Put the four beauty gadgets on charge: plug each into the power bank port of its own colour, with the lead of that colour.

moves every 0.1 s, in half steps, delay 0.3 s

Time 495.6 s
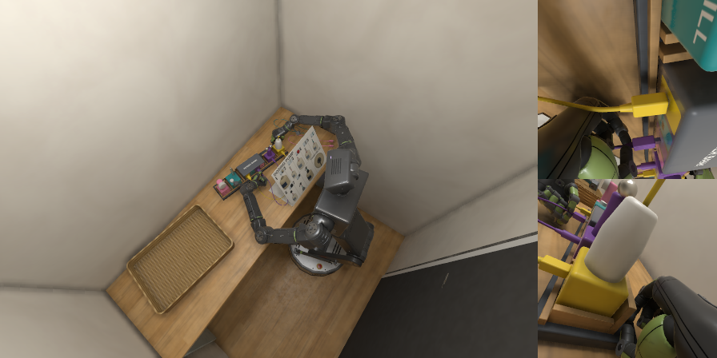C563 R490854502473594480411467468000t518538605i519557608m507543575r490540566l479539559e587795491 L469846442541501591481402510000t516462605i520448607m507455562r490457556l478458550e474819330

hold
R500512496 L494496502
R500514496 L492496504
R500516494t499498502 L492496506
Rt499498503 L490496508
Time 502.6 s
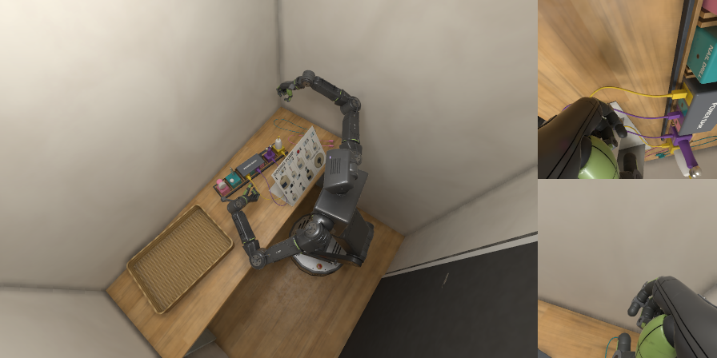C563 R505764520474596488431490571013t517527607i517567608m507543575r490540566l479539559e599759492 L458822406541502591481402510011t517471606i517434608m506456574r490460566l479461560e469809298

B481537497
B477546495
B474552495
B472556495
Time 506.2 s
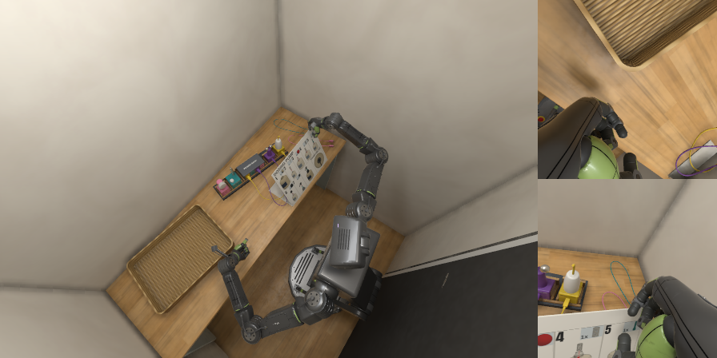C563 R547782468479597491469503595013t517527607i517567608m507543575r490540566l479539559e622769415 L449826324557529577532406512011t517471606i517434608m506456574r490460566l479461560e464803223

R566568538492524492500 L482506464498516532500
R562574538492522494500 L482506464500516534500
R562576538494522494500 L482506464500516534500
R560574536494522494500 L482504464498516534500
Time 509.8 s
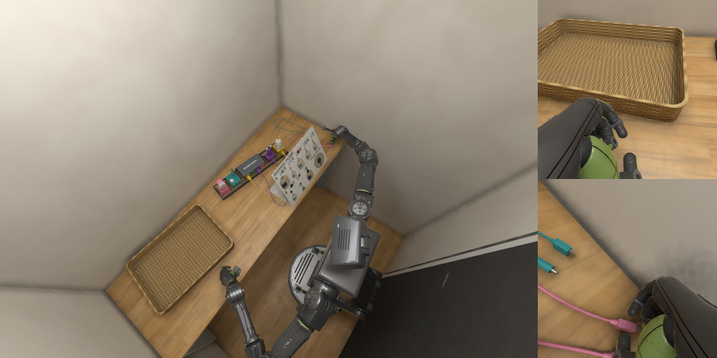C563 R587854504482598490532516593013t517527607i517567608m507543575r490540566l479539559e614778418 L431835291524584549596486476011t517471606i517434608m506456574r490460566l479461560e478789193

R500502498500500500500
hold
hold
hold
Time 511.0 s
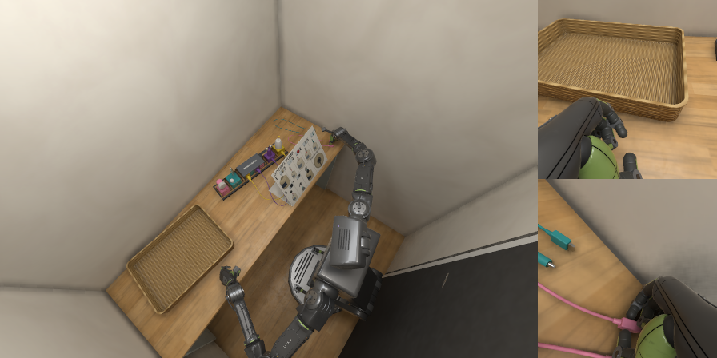C563 R588858504482598490532516593005t518531607i518560608m507543575r490540566l479539559e612779418 L431835291524584549596486476011t517471606i517434608m506456574r490460566l479461560e478789193

R502492498t500507495i501492494m500500497r500500497l500500498
R500486498t501512493i503488491l501500497
R496478498t501513494i503487492m500500497r500500497
R494476498t501514493i503485491m500500497r500500497l501501497
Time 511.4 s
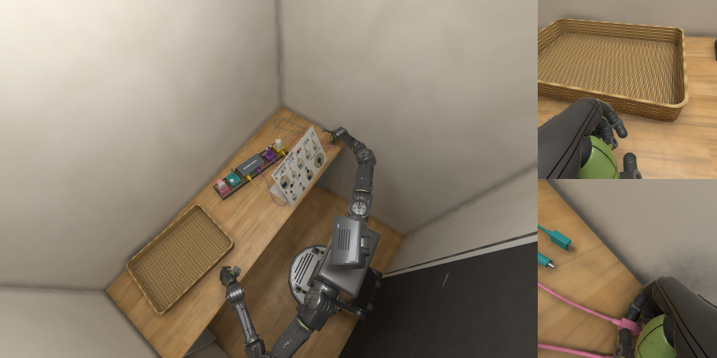C563 R588858504482598490532516593002t518533607i518557609m507543574r490540566l479539559e612779418 L431835291524584549596486476011t517471606i517434608m506456574r490460566l479461560e478789193

R498482498m500500497r500500497
Rm500500497r500500497l500500498
R500496498m500500497r500500497l500500498
hold
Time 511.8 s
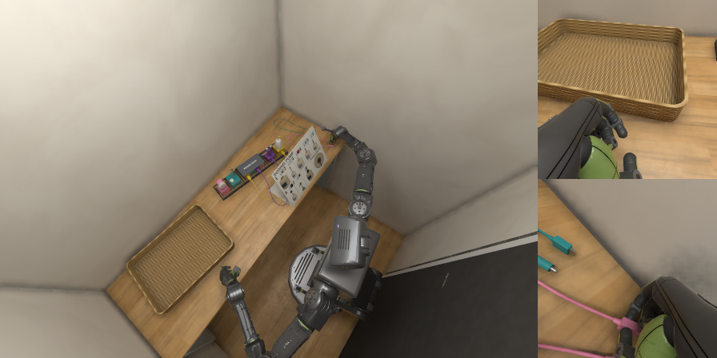C563 R587855504482598490532516593001t518534606i518557608m507543570r491540562l479540556e613778418 L431835291524584549596486476011t517471606i517434608m506456574r490460566l479461560e478789193

R500496498m500500497r499501498l500501498
R500488498
R496478496502502502500
R494462496506506504500m500501498r500501499l500501499
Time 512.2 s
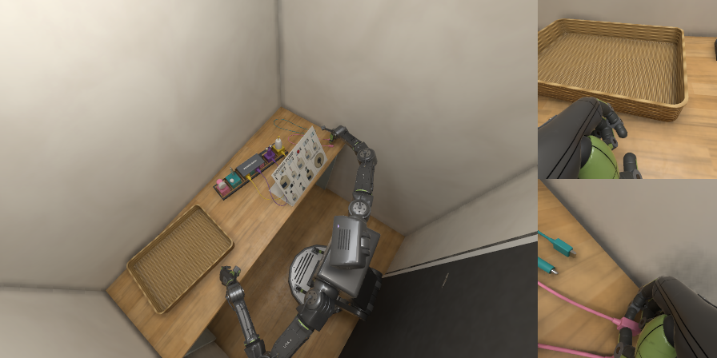C563 R587854505482598490532516593001t518534606i519557609m507543567r491540559l479540553e613778418 L431835291524584549596486476011t517471606i517434608m506456574r490460566l479461560e478789193

R492446496508508506500
R488428496508512508500
R486416496508512510500m500501499r500501499
R486410496510510510500
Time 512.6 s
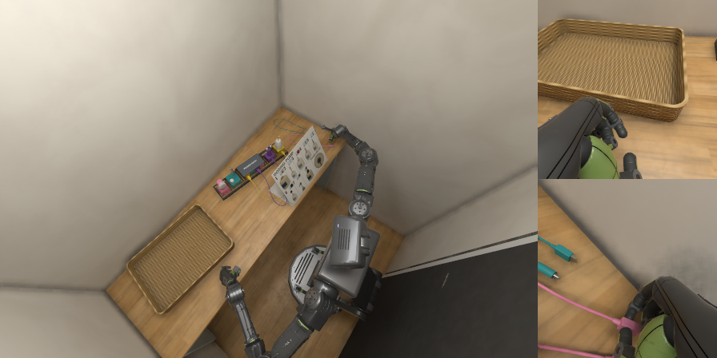C563 R586850505480598492533514593001t518534606i519557609m507544564r490541557l478541552e616777417 L431835291524584549596486476011t517471606i517434608m506456574r490460566l479461560e478789193

R486406494514508506500
R490400492518504502500
R494394492520500496500
R496392492522496494500
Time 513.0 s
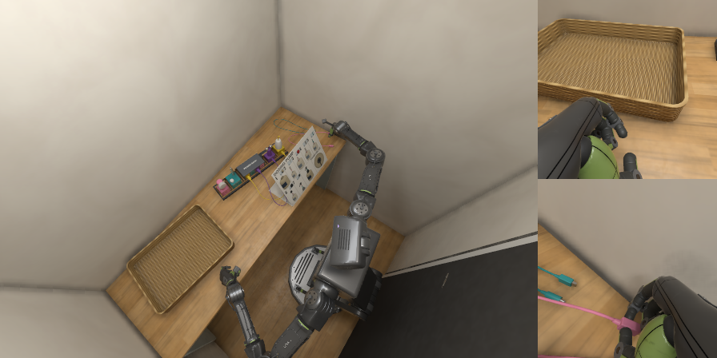C563 R583834504474596500540511591002t518534606i519557609m507545562r490542556l478542551e622774414 L431835291524584549596486476011t517471606i517434608m506456574r490460566l479461560e478789193

R496394492524494492500
R500394492524494490500
R498392492524494492500
R498392490524494492500
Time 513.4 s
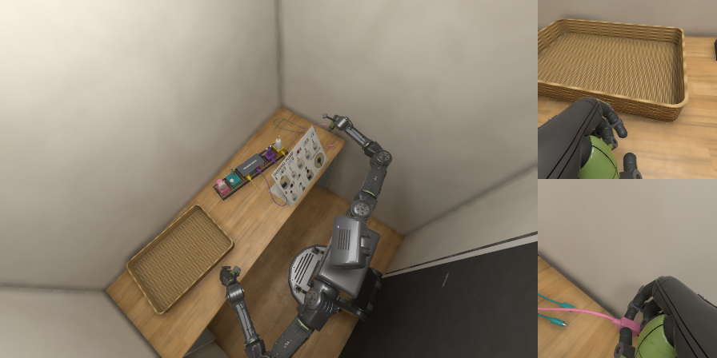C563 R581812504475596515541497591002t518534606i519557609m507545562r490542556l478542551e628773411 L431835291524584549596486476011t517471606i517434608m506456574r490460566l479461560e478789193

R498394490524492490500
R498394492524494490500
R498394492524494492500
R496394492524494492500
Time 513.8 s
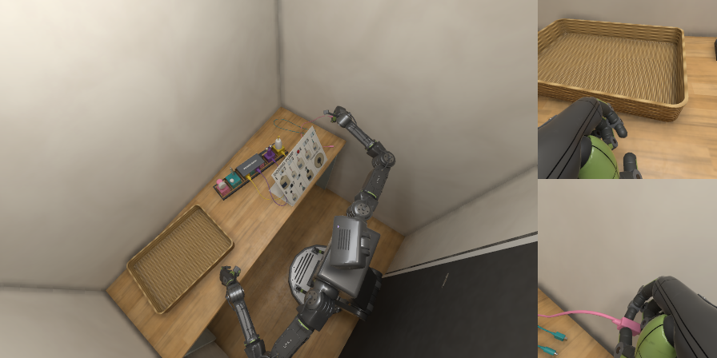C563 R582789503480593531536478590002t518534606i519557609m507545562r490542556l478542551e631772410 L431835291524584549596486476011t517471606i517434608m506456574r490460566l479461560e478789193

R498394492524494492500t501513493i503485489r500501499
R500394490524494492500
R506394490524494492500
R514396490524494494500
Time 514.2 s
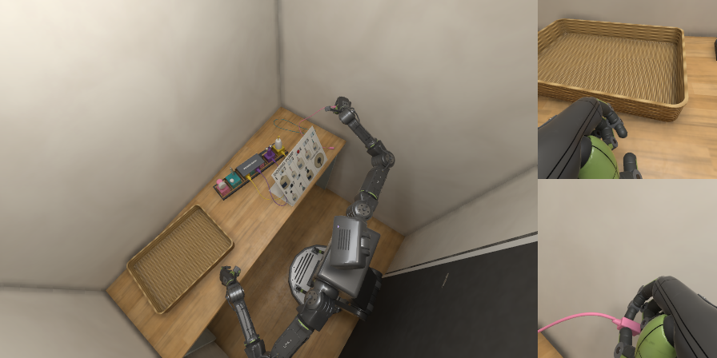C563 R581767502485587546530460586002t518534606i519557609m507545562r490542556l478542551e629771411 L431835291524584549596486476011t517471606i517434608m506456574r490460566l479461560e478789193

R522398488524494494500
R530398488524496496500
R532398488524496496500
R532400488524494496500
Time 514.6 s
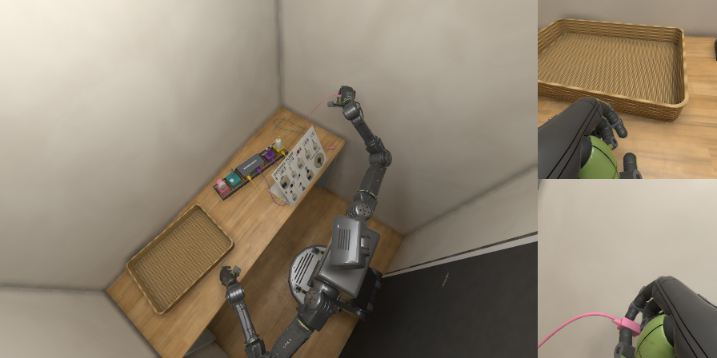C563 R583744501487579560524444579002t518534606i518557608m507545562r490543556l478542551e626770413 L431835291524584549596486476011t517471606i517434608m506456574r490460566l479461560e478789193

R530400486522494496500e488480504 Le498500500
R530398486522496496500
R532394486524496496500
R528398488524496496500
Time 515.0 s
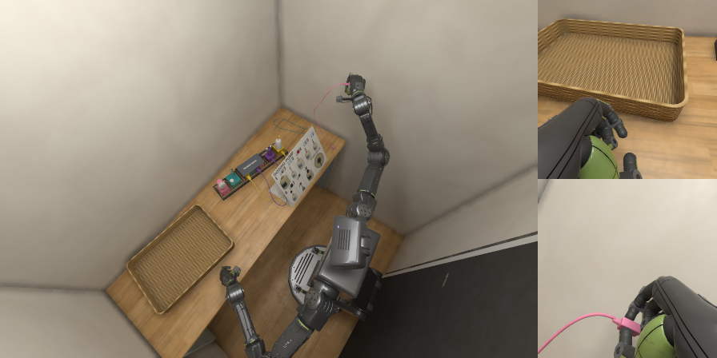C563 R589723500487568572519430569002t518534606i518557608m507545562r490543556l478542551e623768414 L432835291524584549596486476011t517471606i517434608m506456574r490460566l479461560e478789193

R520406492522496496500
R506420496518496498500
R494438498514498498500
R490458500510498498500
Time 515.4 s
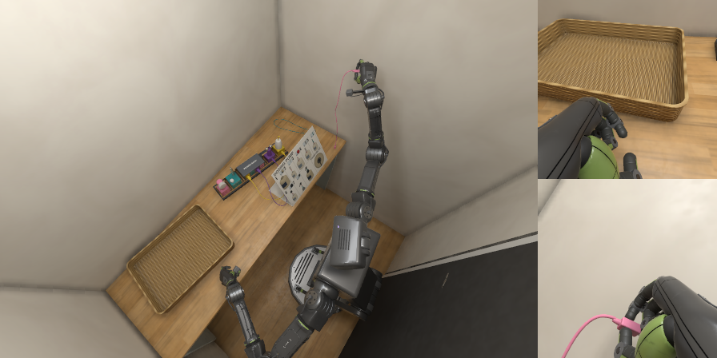C563 R595701498486556582514420558002t518534606i518557608m507545562r490543556l478542551e619761415 L431835291524584549596486476011t517471606i517434608m506456574r490460566l479461560e478789193

R494472498
hold
R502494498
hold
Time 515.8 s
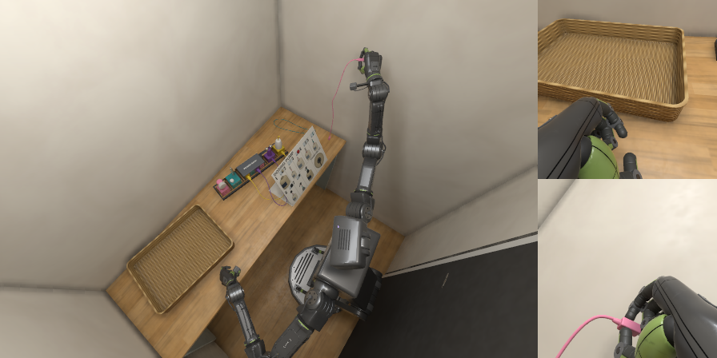C563 R595688498485548586511414550002t518534606i518557608m507545562r490543556l478542551e613755416 L431835291524584549596486476011t517471606i517434608m506456574r490460566l479461560e478789193

R500498496502500500500
Re508502498
hold
hold
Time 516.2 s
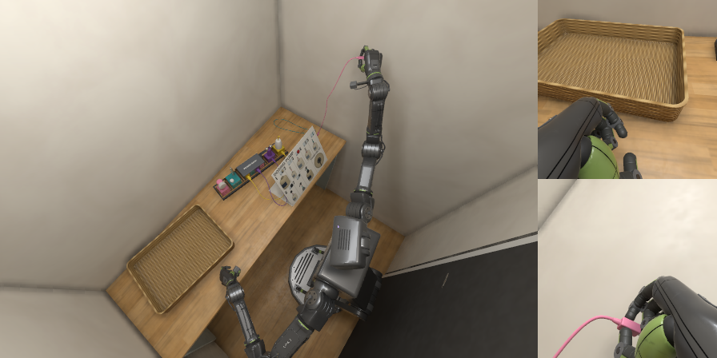C563 R595686499485547587511414549002t518534606i518557608m507545562r490543556l478542551e612754416 L431835291524584549596486476011t517471606i517434608m506456574r490460566l479461560e478789193

hold
hold
hold
hold
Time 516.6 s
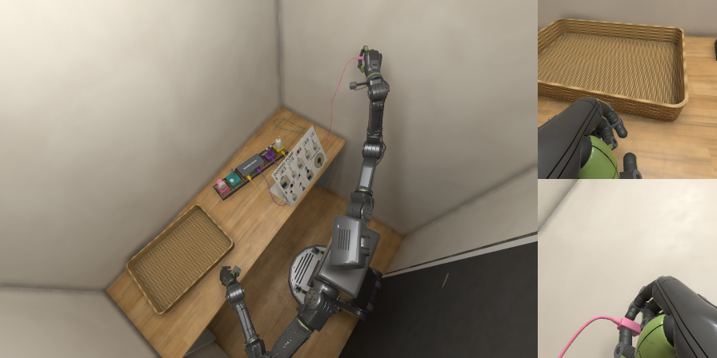C563 R595686498485547587511413548002t518534606i518557608m507545562r490543556l478542551e613754416 L431835291524584549596486476011t517471606i517434608m506456574r490460566l479461560e478789193

Rt501513494i504484488
R502496496
hold
hold
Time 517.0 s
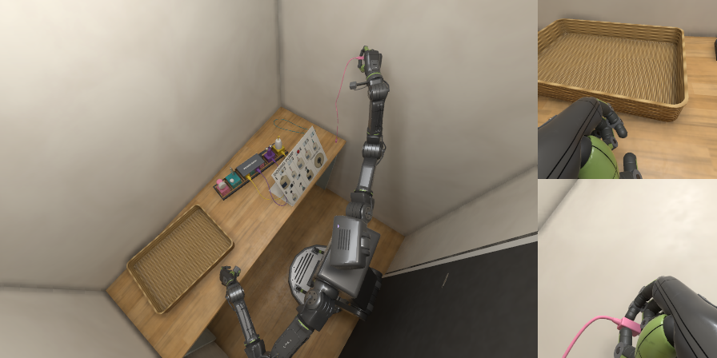C563 R595686498485547587511413548002t518534606i518557608m507545562r490543556l478542551e613754416 L431835291524584549596486476011t517471606i517434608m506456574r490460566l479461560e478789193

hold
hold
hold
hold
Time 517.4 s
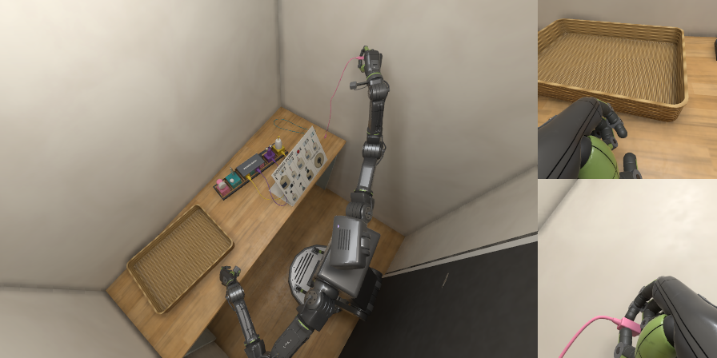C563 R595686498485547587511413548002t518534606i518556608m507545562r490543556l478542551e613754416 L431835291524584549596486476011t517471606i517434608m506456574r490460566l479461560e478789193

hold
hold
hold
hold
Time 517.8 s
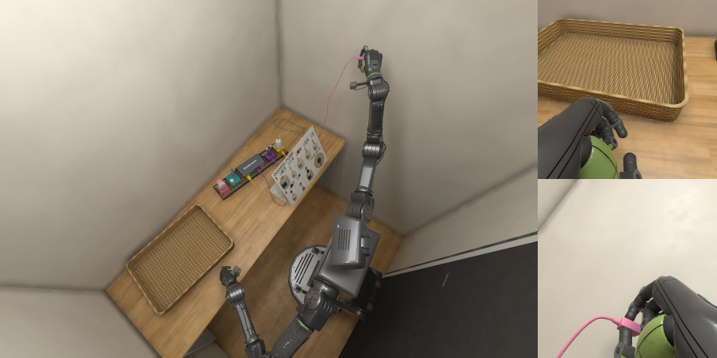C563 R595686498485547587511413548002t518534606i518556608m507545562r490543556l478542551e613754416 L431835291524584549596486476011t517471606i517434608m506456574r490460566l479461560e478789193

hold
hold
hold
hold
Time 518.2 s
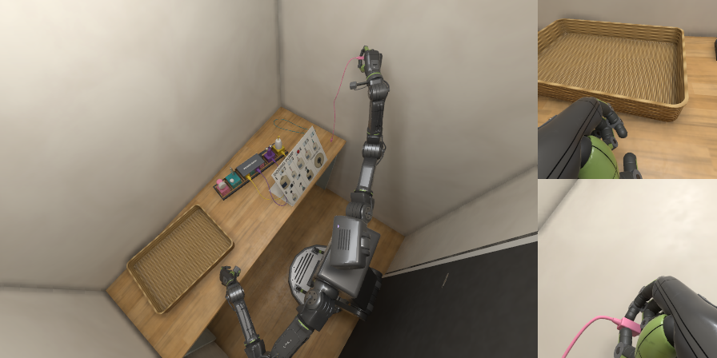C563 R595686498485547587511413548002t518534606i518556608m507545562r490543556l478542551e613754416 L431835291524584549596486476011t517471606i517434608m506456574r490460566l479461560e478789193

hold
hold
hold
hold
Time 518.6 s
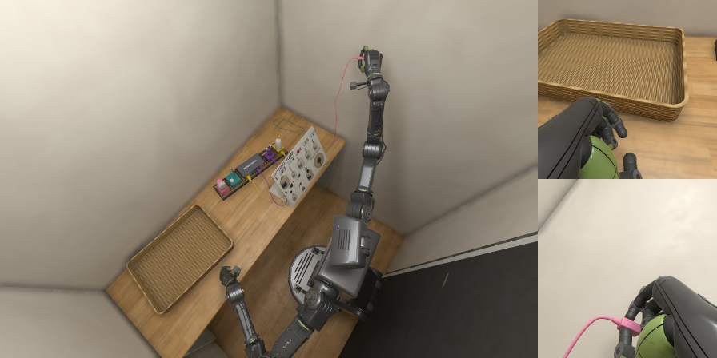C563 R595686498485547587511413548002t518534606i518556608m507545562r490543556l478542551e613754416 L431835291524584549596486476011t517471606i517434608m506456574r490460566l479461560e478789193

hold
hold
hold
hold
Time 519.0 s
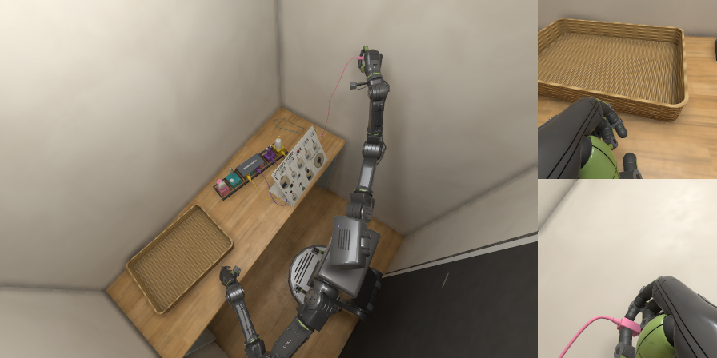C563 R595686498485547587511413548002t518534606i518556608m507545562r490543556l478542551e613754416 L431835291524584549596486476011t517471606i517434608m506456574r490460566l479461560e478789193

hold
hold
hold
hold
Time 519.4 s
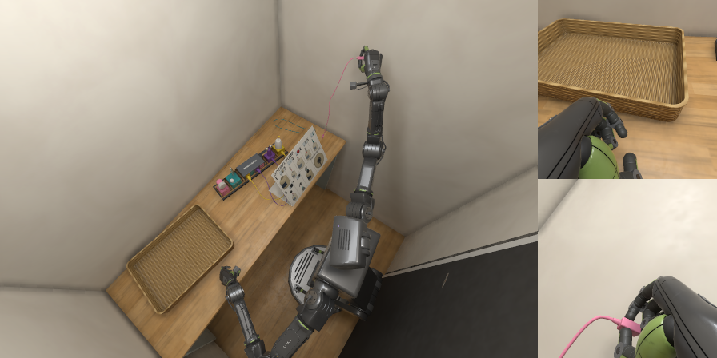C563 R595686498485547587511413548002t518534606i518556608m507545562r490543556l478542551e613754416 L431835291524584549596486476011t517471606i517434608m506456574r490460566l479461560e478789193

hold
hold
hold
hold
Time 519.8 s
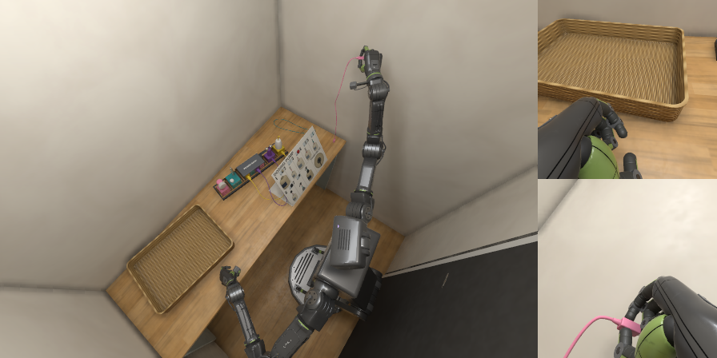C563 R595686498485547587511413548002t518534606i518556608m507545562r490543556l478542551e613754416 L431835291524584549596486476011t517471606i517434608m506456574r490460566l479461560e478789193

Rt500513494i504484487
hold
hold
hold
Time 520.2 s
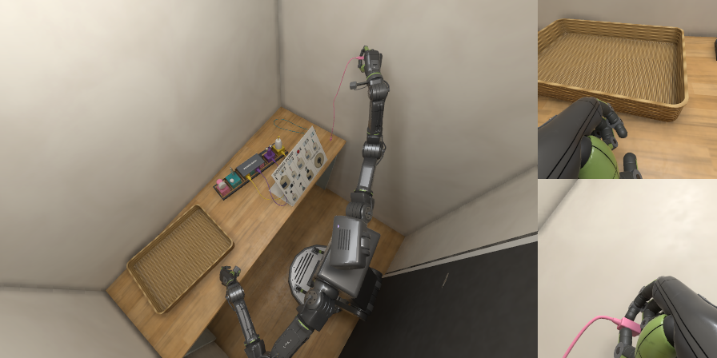C563 R595686498485547587511413548002t518534606i518556608m507545562r490543556l478542551e613754416 L431835291524584549596486476011t517471606i517434608m506456574r490460566l479461560e478789193

hold
hold
hold
hold
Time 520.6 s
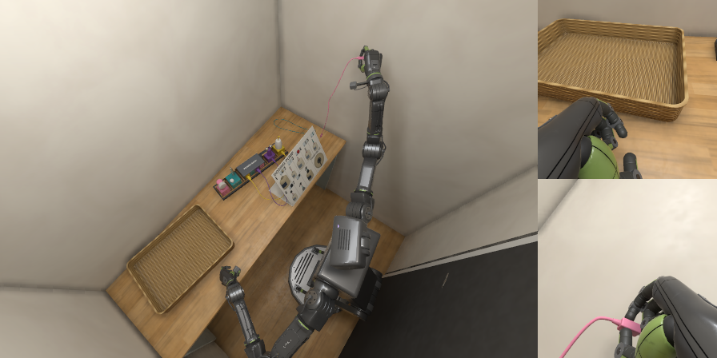C563 R595686498485547587511413548002t517534606i518556608m507545562r490543556l478542551e613754416 L431835291524584549596486476011t517471606i517434608m506456574r490460566l479461560e478789193

hold
hold
hold
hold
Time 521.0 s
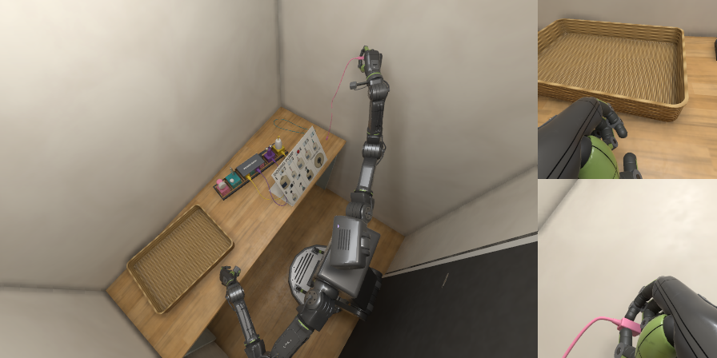C563 R595686498485547587511413548002t517534607i518556608m507545562r490543556l478542551e613754416 L431835291524584549596486476011t517471606i517434608m506456574r490460566l479461560e478789193

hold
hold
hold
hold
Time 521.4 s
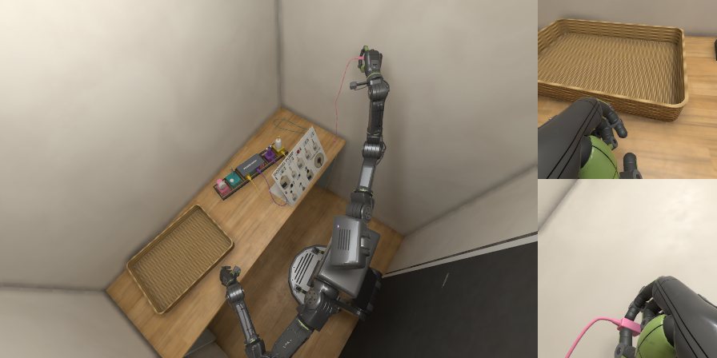C563 R595686498485547587511413548002t517534607i518556608m507545562r490543556l478542551e613754416 L431835291524584549596486476011t517471606i517434608m506456574r490460566l479461560e478789193

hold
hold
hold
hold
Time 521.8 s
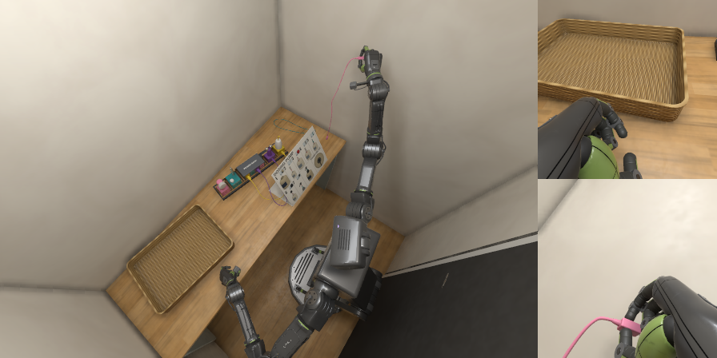C563 R595686498485547587511413548002t517534607i518556608m507545562r490543556l478542551e613754416 L431835291524584549596486476011t517471606i517434608m506456574r490460566l479461560e478789193

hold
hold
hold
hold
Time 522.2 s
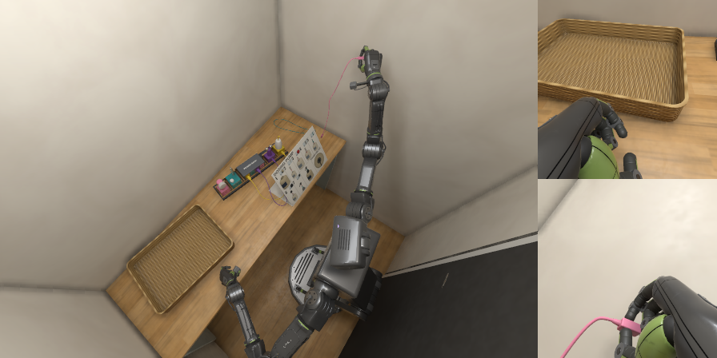C563 R595686498485547587511413548002t517534607i518556608m507545562r490543556l478542551e613754416 L431835291524584549596486476011t517471606i517434608m506456574r490460566l479461560e478789193

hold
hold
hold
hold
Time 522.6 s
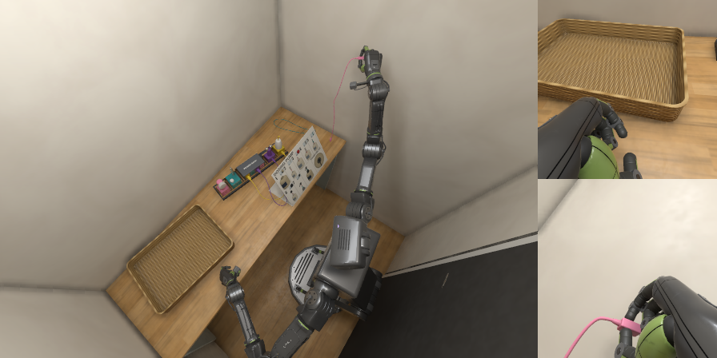C563 R595686498485547587511413548002t517534607i519556608m507545562r490543556l478542551e613754416 L431835291524584549596486476011t517471606i517434608m506456574r490460566l479461560e478789193

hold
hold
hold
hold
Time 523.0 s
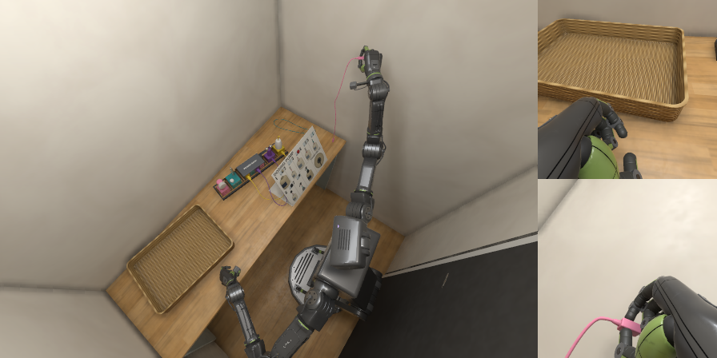C563 R595686498485547587511413548002t517534607i518556608m507545562r490543556l478542551e613754416 L431835291524584549596486476011t517471606i517434608m506456574r490460566l479461560e478789193

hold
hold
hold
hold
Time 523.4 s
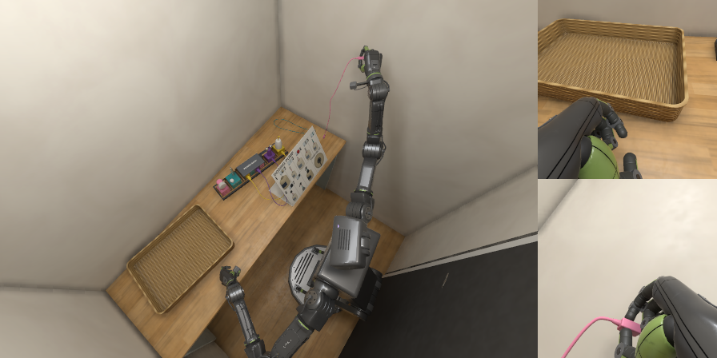C563 R595686498485547587511413548002t517534607i519556608m507545562r490543556l478542551e613754416 L431835291524584549596486476011t517471606i517434608m506456574r490460566l479461560e478789193

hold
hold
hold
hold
